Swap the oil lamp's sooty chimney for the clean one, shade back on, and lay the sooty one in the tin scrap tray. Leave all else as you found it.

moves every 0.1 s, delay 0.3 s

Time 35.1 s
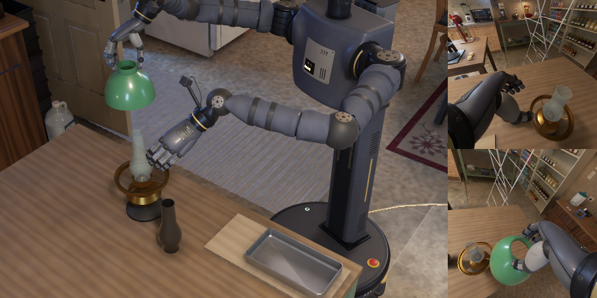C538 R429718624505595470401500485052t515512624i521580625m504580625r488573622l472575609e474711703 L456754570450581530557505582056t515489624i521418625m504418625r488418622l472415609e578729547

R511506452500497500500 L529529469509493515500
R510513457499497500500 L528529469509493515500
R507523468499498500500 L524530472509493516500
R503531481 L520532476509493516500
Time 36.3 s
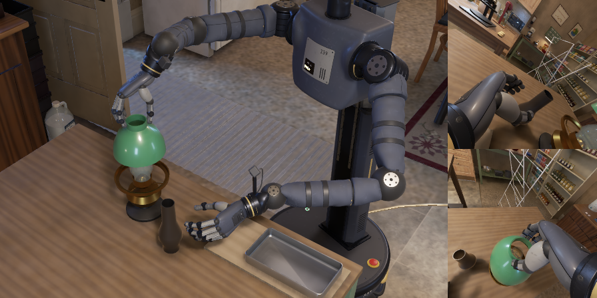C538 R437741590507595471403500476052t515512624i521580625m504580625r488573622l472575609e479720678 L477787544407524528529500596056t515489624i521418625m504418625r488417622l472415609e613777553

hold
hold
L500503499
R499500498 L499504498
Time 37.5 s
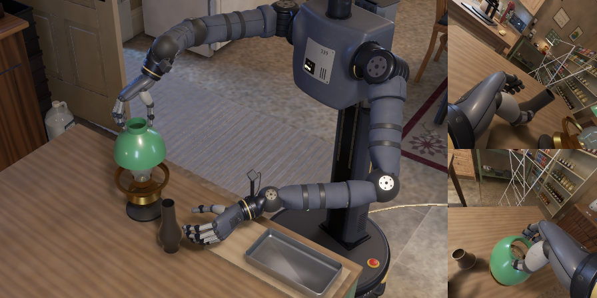C538 R438743589507595470403500476052t515512624i521580625m504580625r488573622l472575609e479721678 L475790544406523527528500596056t515489624i521418625m504418625r488417622l472415609e611780556

R500529498 L481506505
R501523498 L486506503
R501516498 L488505503
R500509498 L493504501
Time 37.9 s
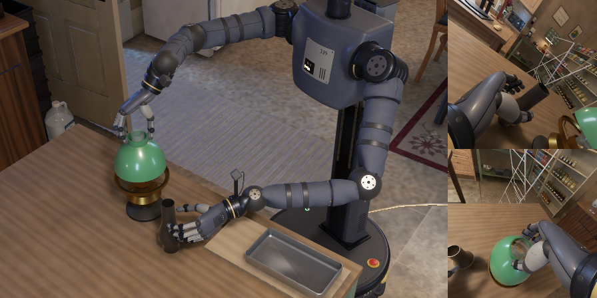C538 R437755590507595470403499476052t515512624i521580625m504580625r488573622l472575609e478727680 L464792548406523527528500596056t515489624i521418625m504418625r488417622l472415609e600783561

R500503498
hold
hold
hold
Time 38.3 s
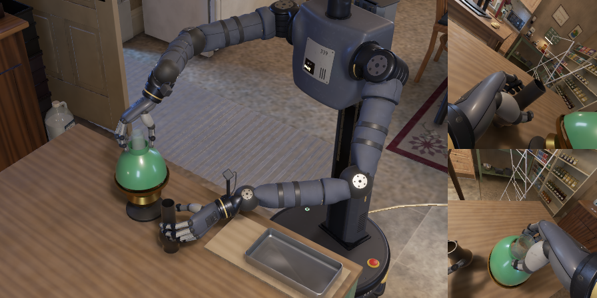C538 R437761590507595470403499476052t515512624i521580625m504580625r488573622l472575609e477731681 L460793549406523527528500596056t515489624i521418625m504418625r488417622l472415609e595783564

hold
R500502498501500499500
R500503498
hold
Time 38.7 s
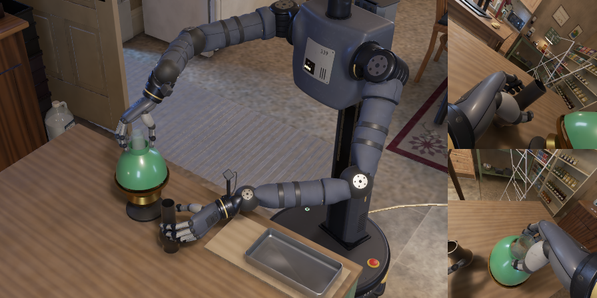C538 R437761589507595470403499476052t515512624i521580625m504580625r488573622l472575609e477731681 L460793549406523527528500596056t515489624i521418625m504418625r488417622l472415609e595783564

R500503498
R500504498
R500505498 L500502499
R500505498
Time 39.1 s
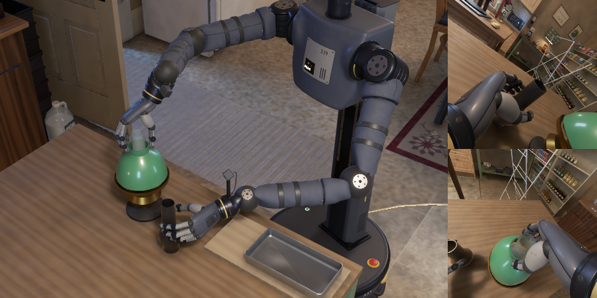C538 R437761589508595470403500476052t515512624i521580625m504580625r488573622l472575609e478731681 L460793549406523527528500596056t515489624i521418625m504418625r488417622l472415609e595783564

R500506498
R501506499
R501505499
R500503498
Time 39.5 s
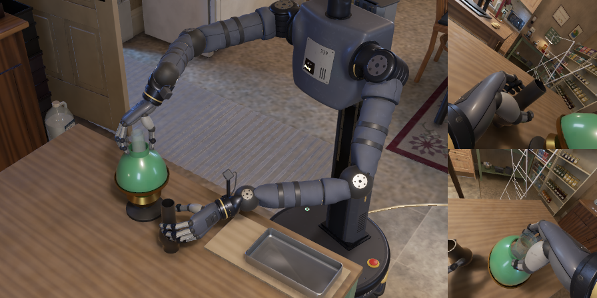C538 R437763589508595470403500476052t515512624i521580625m504580625r488573622l472575609e478732681 L460793549406523527528500596056t515489624i521418625m504418625r488417622l472415609e595783564

hold
hold
hold
R500501498t501515498i500491499m500494499 Lt500494500i500505500m500505500r500505500l500504500
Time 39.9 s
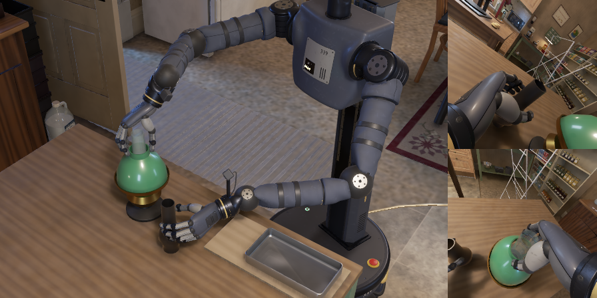C538 R437765590508595470403500476052t515512624i521580625m504580625r488573622l472575609e478733681 L460793549406523527528500596056t515489624i521418625m504418625r488417622l472415609e595783564

Rt501500500i500499500m500499500
Rt500499500i500502500m500502500r500502500l500502500 Li500505500m500505500r500505500l500504500
Rt500498500i500503500m500503500r500503500l500503500 Lt500496500i500505500m500505500r500505500l500504500
Rt500498500i500504500m500504500r500505500l500505500 Lt500496500i500505500m500505500r500505500l500504500
Rt500493500i500507500m500507500r500512500l500511500 Lt500496500i500505500m500505500r500502500l500504500
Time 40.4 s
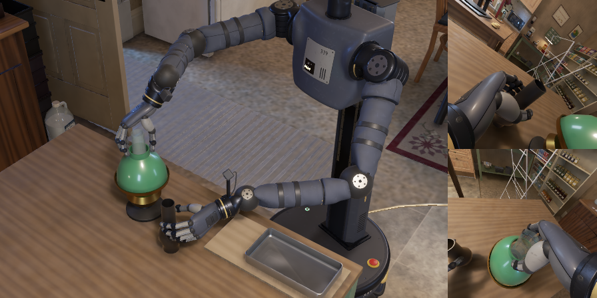C538 R437765589508595470403500476055t515510624i521580625m504580625r488573622l472575609e478733681 L460793549406523527528500596047t515484624i521422625m504422625r488422622l472419610e595783564

R500503498t500490500i500510500m500510500r500516500l500517498 Lt500496500i500505500m500505500r500499500l500504500
Rt500493500r500514500l500513498 Lt500501500i500505500m500505500l500504500
Rt500497500i500504500 Li500505500m500501500l500504500
Li500505500l500504500
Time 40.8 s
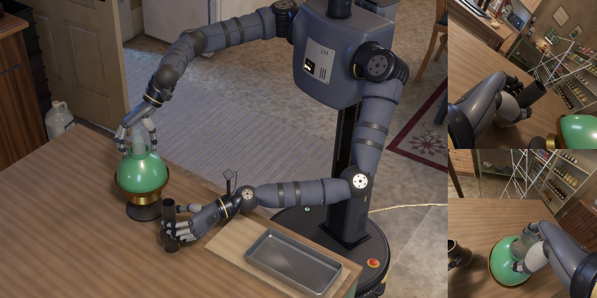C538 R437764589507595470403500476066t515506624i521586625m504586625r488582622l472584609e478732681 L460793549406523527528500596038t515481625i521428625m504428625r488425622l472424609e595783564

Rt500501500 Li500505500l500505500
Lt500492499i500502499m500503499r500501499l500507500
Lt501480496i500506498m500506498r500503499l500501500
Lt502470492i499511496m500508498r500504499l500502500
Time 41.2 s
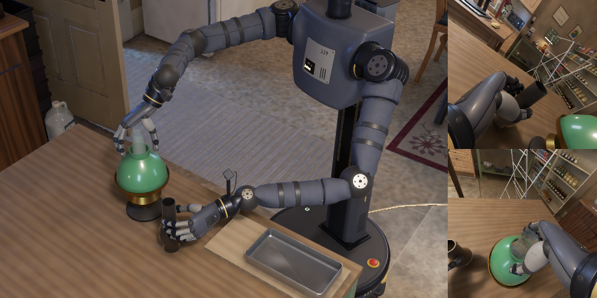C538 R437765589508595470403500476077t515500624i521592625m504592625r488593622l472594607e478733681 L460793549406523527528500596037t515483625i521433626m504430626r488424622l472428610e595783564

L500502499t502470492i499514496m500507498
Li499516496m500509498r500503500
R500498499 L500497499i500516495m500510497l501503499
R499491502 L500490498t501472492e485491498
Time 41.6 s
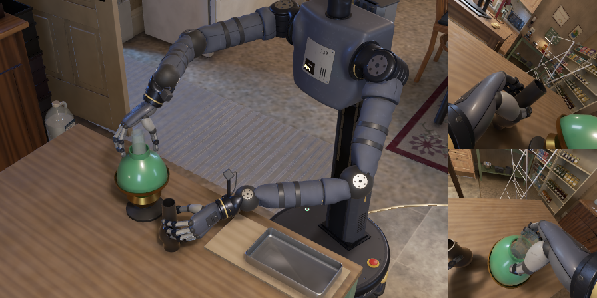C538 R437765589508595470403500476076t515501624i521592625m504592625r488593622l472594607e478733681 L460793549406523527528500596032t516479624i521433625m504431625r488426621l472430610e595783564

R498481505 L501479498500500500500m501509497r500503500e486484491
R498471507 L504468498500500499500
R498464510 L511463496498501495500
R498462512 L522467493495502490500
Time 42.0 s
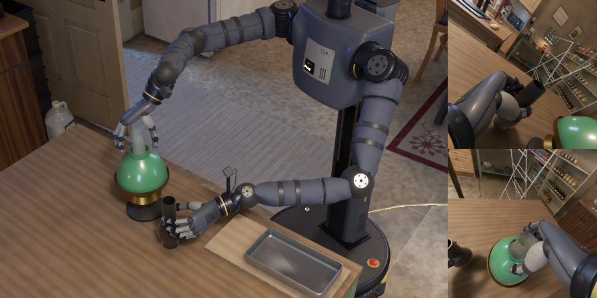C538 R437762591508595470403500476076t515501624i521592625m504592625r488593622l472594607e477732681 L460790549406523527527500596032t516480624i521434625m503432625r488428621l473432609e595782562

R500468520 L531479491493502486500
R503477531 L534491491492503484500e505463478
R505486542 L533499491492503483500e503465482
R507492547 L532501491492503483500
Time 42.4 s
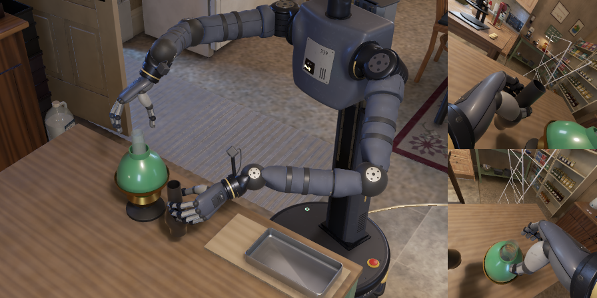C538 R436746596507595470403500476076t515501624i521592625m504592625r488593622l472594607e476724684 L466775548410533526529502596032t516480624i521434625m504432625r488428622l473432609e600770551

R508496549 L532502491492504483500
R509497548 L531502491492504483500
R509497545 L531503491492503483500
R508497541 L531503491492503484500t500471491r500504499
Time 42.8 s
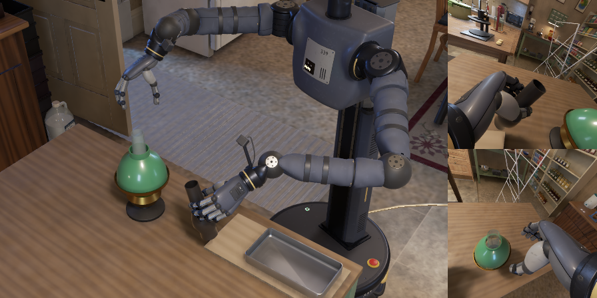C538 R438740615507595470403500476076t515501624i521592625m504592625r488593622l472594607e473722700 L481774545422557524533506594032t516480624i521434625m504432625r488428622l473432609e611755541

R506498533 L530503491492503484500
R504500522 L529502492492503483500
R502501511 L529503492492503483500
R501501502 L529503491492503483500e484484497
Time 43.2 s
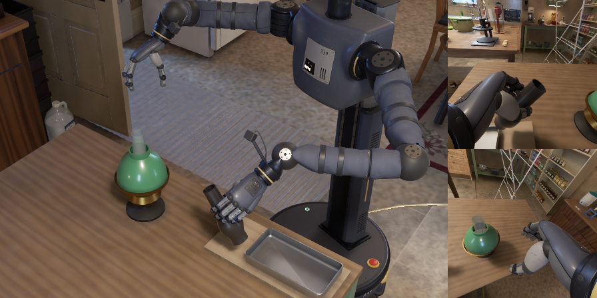C538 R441738635507595470403499476076t515501624i521592625m504592625r488593622l472594607e473723719 L496775541439577519539509592031t516480624i521434625m504432625r488428622l473432609e619746538

L530504491493503483500
R501502497 L530503491493503483500
L530504492492503483500
L529504493492503483500
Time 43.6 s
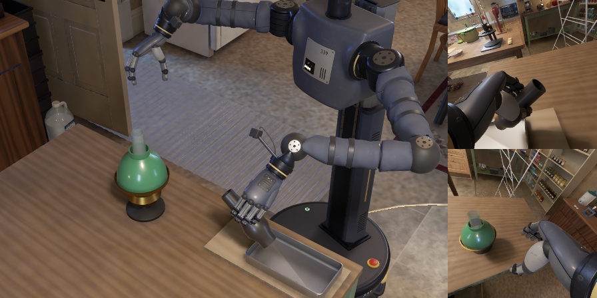C538 R442737640507595470403500476076t515501624i521592625m504592625r488593622l472594607e474723726 L509775538461591510545510589031t516480624i521434625m504432625r488428621l473432609e625739537

L528507493492502483500
L525510493492503484500
L522514494493503484500
L518518495493502483500
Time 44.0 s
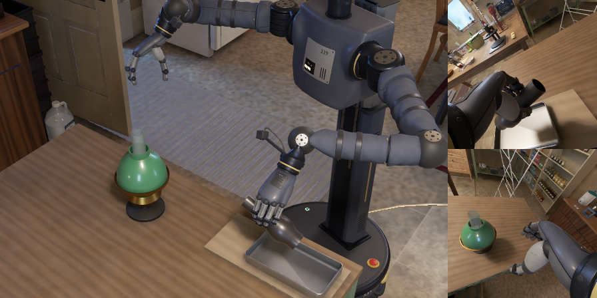C538 R442737640507595470403500476076t515501624i521592625m504592625r488593622l472594607e473723726 L524777535485599499551508586031t516480624i521434625m504432625r488428621l473432609e629735537

L513523496492502483500
L508527497492503483500t499471492
L505529498493503484500e452504499
L501530499493502485500e450505500
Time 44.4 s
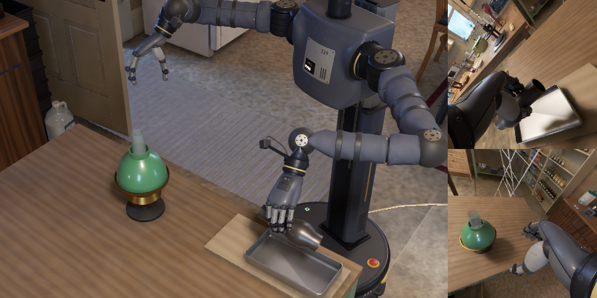C538 R442737640507595470403500476076t515501624i521592625m504592625r488593622l472594607e473723726 L534782533509599487555506583031t516479624i521434625m504432625r488428621l473433609e629734537

L499526499494502488500e451506502
L499520500496502492500
L499513499498501495500
hold
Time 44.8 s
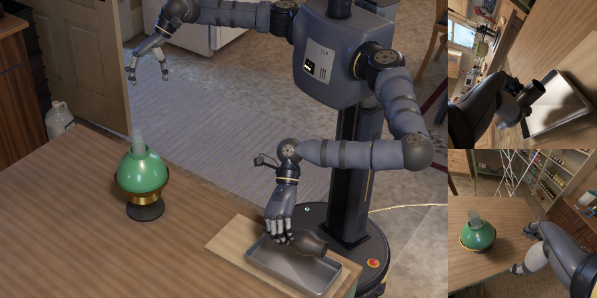C538 R442737640507595470403500476076t515501624i521592625m504592625r488593622l472594607e473723726 L537793532530592476559502581032t515480624i521434625m504432625r488428621l473433609e621737536

hold
hold
hold
hold
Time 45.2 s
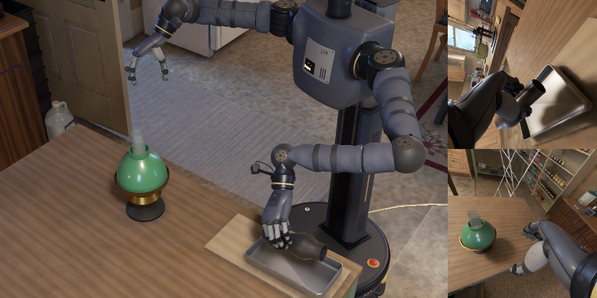C538 R442737640507595470403500476076t515501624i521592625m504592625r488593622l472594607e473723726 L537797532536589473560500580032t515480624i521434625m504432625r488428622l473433609e616739537

L499503498i499514496
R501502497
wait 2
Rt500492500i500508500m500508500r500509500l500507497 L501508499501500502500
Rt500487498i500511499m500514500r500514500l500509496 L503515499502500503500
Rt500488498i500509499l500508496 L503522499502500502500
Ri500506499l500505497 L501525499502500501500
L499522499
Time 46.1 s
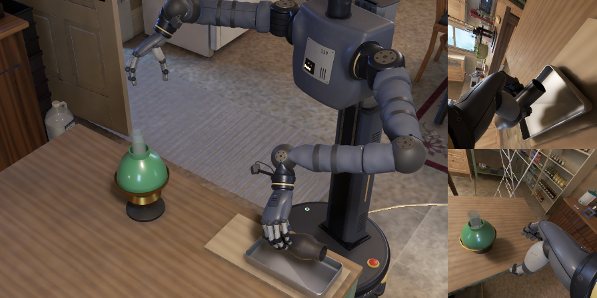C538 R442737640507595470403500476080t515499625i521595626m504594625r488595622l472596607e473723726 L537798532535590473560501580032t515480624i521434625m504432625r488428622l473433609e616739537

L499516499
L499513499
R501502498 L500512498
L500512498
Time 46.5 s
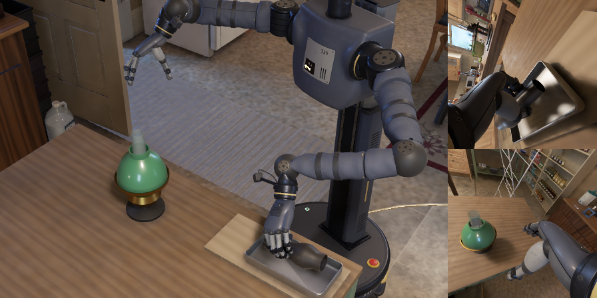C538 R442737640507595470403500476096t515488623i521606624m504606625r488607622l473603603e473723726 L538806532533591475560500580032t515480624i521434625m504432625r488428622l473433609e617743537

L500511499
hold
hold
hold
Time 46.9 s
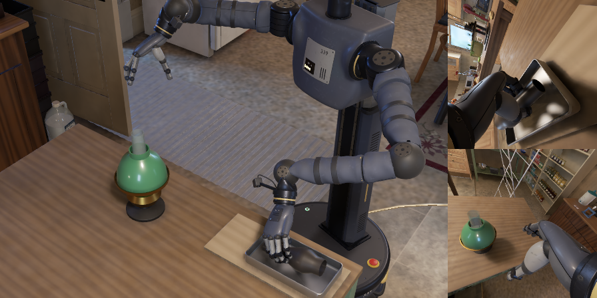C538 R442737640507595470403500476096t515488623i521606624m504606625r488607622l473602603e473723726 L538811532533591475560500580032t515480624i520434625m504432625r488428622l473433609e616744538

Lt498472492r501504499
hold
hold
hold
hold
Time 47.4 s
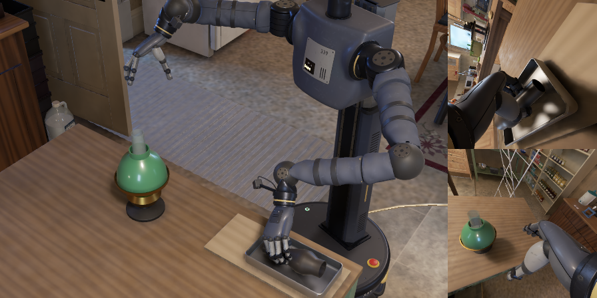C538 R442737640507595470403500476096t515488623i521606624m504606625r488607622l473602603e473723726 L538812533533591475560500580032t515480624i520434625m504432625r488428621l473433609e616745538

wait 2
L500504498t499480495i500510497m500507497r500503499
Lt500494499i500503499m500502499r500501500
L499502499t500501500i500499500m500499500r500499500l500499500
L499498499t500502500i500498500m500498500r500497500l500497500
L499492499t500503500i500496500m500496500r500496500l500496500
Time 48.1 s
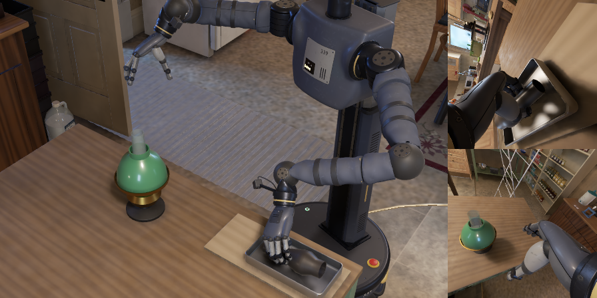C538 R442737640507595470403500476096t515488623i521606624m504606625r488607622l473603603e473723726 L538812532533591475560500580032t515480624i521434625m504432625r488428621l473433609e616745538

L500484499t500503500i500495500m500495500r500495500l500494500e480490499
L501472499t500510500i500486500m500488500r500488500l500487500e481485498
L502462500500500500500t500516500i500479500m500481500r500482500l500482500e482483498
L506456506t500515500i500480500m500482500r500483500l500482499e483482498
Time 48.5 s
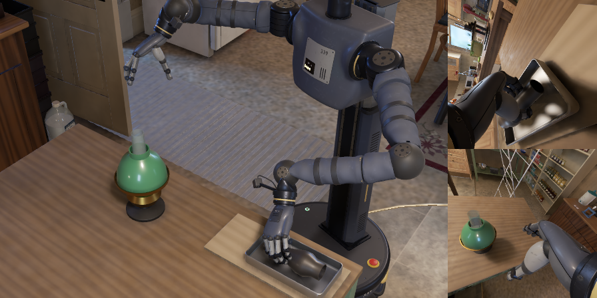C538 R442737640507595470403500476096t515488623i521606624m504606625r488607622l473603603e473723726 L537810533533591475560500580038t515483625i521431625m504429625r488425621l473430609e617744538

L510454511r499491500e482480498
L512458513501500500500
L513464513l500497499
L511474510
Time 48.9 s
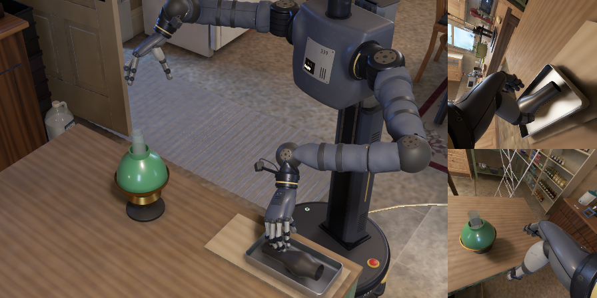C538 R442737640507595470403500476096t515488623i521606624m504606625r488607622l473603603e473723726 L539794534532591475561501580072t515497625i521410626m504410626r488408622l473411609e620737536

L506484505
L502494501
hold
hold
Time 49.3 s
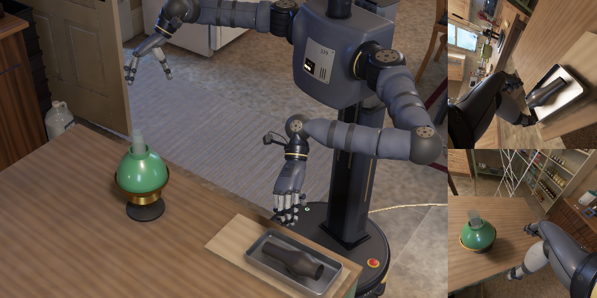C538 R442737640507595470403500476096t515488623i521606624m504606625r488607622l473603603e473723726 L544777540532591475561501579080t515501625i521406625m504406626r487405622l473405607e625732536

hold
hold
hold
hold
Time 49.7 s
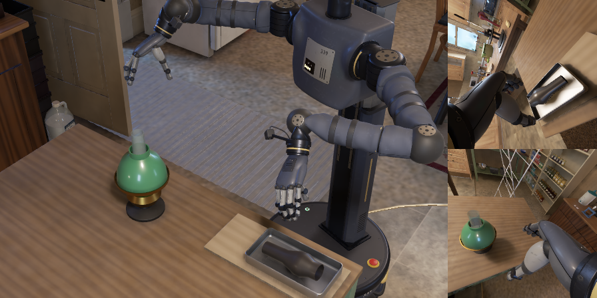C538 R442737640507595470403500476096t515488623i521606624m504606625r488607622l473603603e473723726 L544775541532591475561501579080t515501625i521406625m504406626r487405622l473404607e625731536

L500503498
hold
hold
hold
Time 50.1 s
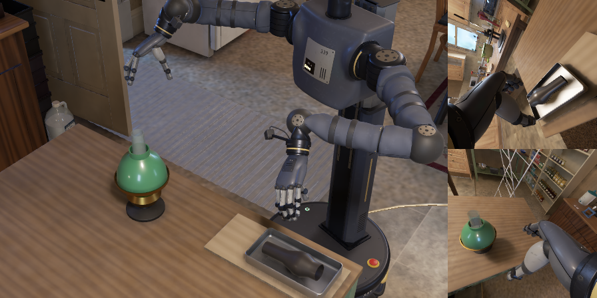C538 R442737640507595470403500476096t515488623i521606624m504606625r488607622l473603603e473723726 L544775541532591475561500579080t515501625i521406625m504406626r487405622l473404607e625731536

hold
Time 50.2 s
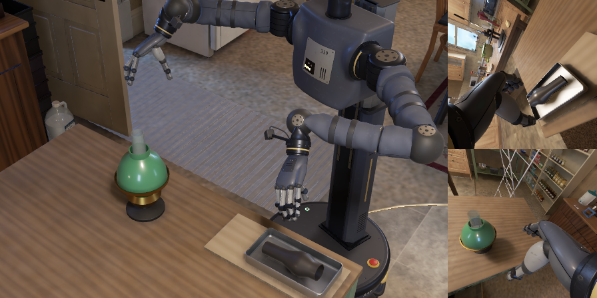C538 R442737640507595470403500476096t515488623i521606624m504606625r488607622l473603603e473723726 L544775541532591475561500579080t515501625i521406625m504406626r487405622l473404607e625731536

hold
hold
hold
hold
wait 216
done
